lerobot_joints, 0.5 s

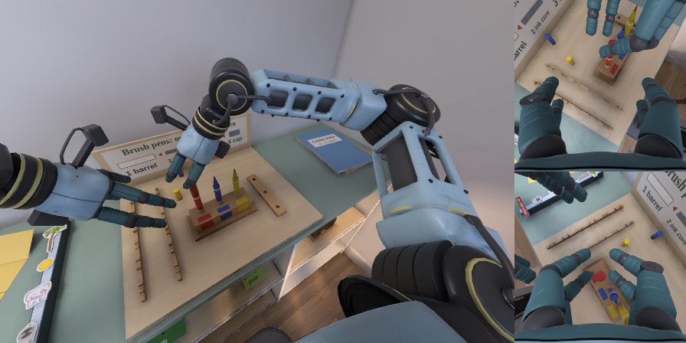R joints 111 49 -88 115 -75 65 -81, 459 -49 205, 28 50 -82, 87 -50 0, 24, tips 19 -20 131, 19 20 131, -19 20 131, -19 -20 131. L joints 83 42 -55 122 -90 85 -71, 422 37 210, 29 -49 -82, -86 -51 0, 112, tips 18 65 131, 19 -65 131, -19 -65 131, -19 65 131. Torso joints 583. Base. Camera 125 -43 470, 64 -38 -67, -51 -86 0
{"right_j1.pos": 111.2, "right_j2.pos": 49.1, "right_j3.pos": -88.2, "right_j4.pos": 115.2, "right_j5.pos": -74.7, "right_j6.pos": 65.3, "right_j7.pos": -81.5, "right_grip.pos": 22, "right_thumb_x.pos": 18.6, "right_thumb_y.pos": -20.3, "right_thumb_z.pos": 131.4, "right_index_x.pos": 18.6, "right_index_y.pos": 20.2, "right_index_z.pos": 131.3, "right_middle_x.pos": -18.6, "right_middle_y.pos": 20.2, "right_middle_z.pos": 131.2, "right_ring_x.pos": -18.6, "right_ring_y.pos": -20.3, "right_ring_z.pos": 131.2, "left_j1.pos": 83.3, "left_j2.pos": 42.5, "left_j3.pos": -55.1, "left_j4.pos": 122.2, "left_j5.pos": -89.6, "left_j6.pos": 85.4, "left_j7.pos": -70.7, "left_grip.pos": 100, "left_thumb_x.pos": 18.5, "left_thumb_y.pos": 64.9, "left_thumb_z.pos": 131.2, "left_index_x.pos": 18.6, "left_index_y.pos": -64.7, "left_index_z.pos": 131.0, "left_middle_x.pos": -18.6, "left_middle_y.pos": -64.8, "left_middle_z.pos": 131.1, "left_ring_x.pos": -18.6, "left_ring_y.pos": 64.7, "left_ring_z.pos": 131.0, "t1.pos": 583.1, "forward.pos": 0.0, "left.pos": 0.0, "turn_left.pos": 0.0}

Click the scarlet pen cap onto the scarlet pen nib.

{"right_j1.pos": 111.5, "right_j2.pos": 49.2, "right_j3.pos": -87.8, "right_j4.pos": 114.9, "right_j5.pos": -74.2, "right_j6.pos": 65.8, "right_j7.pos": -81.8, "right_grip.pos": 13, "right_thumb_x.pos": 18.6, "right_thumb_y.pos": -14.3, "right_thumb_z.pos": 131.4, "right_index_x.pos": 18.6, "right_index_y.pos": 15.2, "right_index_z.pos": 131.3, "right_middle_x.pos": -18.6, "right_middle_y.pos": 15.2, "right_middle_z.pos": 131.2, "right_ring_x.pos": -18.6, "right_ring_y.pos": -15.3, "right_ring_z.pos": 131.2, "left_j1.pos": 83.4, "left_j2.pos": 42.5, "left_j3.pos": -55.1, "left_j4.pos": 122.2, "left_j5.pos": -89.5, "left_j6.pos": 85.4, "left_j7.pos": -70.6, "left_grip.pos": 100, "left_thumb_x.pos": 18.5, "left_thumb_y.pos": 64.9, "left_thumb_z.pos": 131.2, "left_index_x.pos": 18.6, "left_index_y.pos": -64.8, "left_index_z.pos": 131.0, "left_middle_x.pos": -18.6, "left_middle_y.pos": -64.9, "left_middle_z.pos": 131.0, "left_ring_x.pos": -18.6, "left_ring_y.pos": 64.8, "left_ring_z.pos": 131.0, "t1.pos": 583.1, "forward.pos": 0.0, "left.pos": 0.0, "turn_left.pos": 0.0}
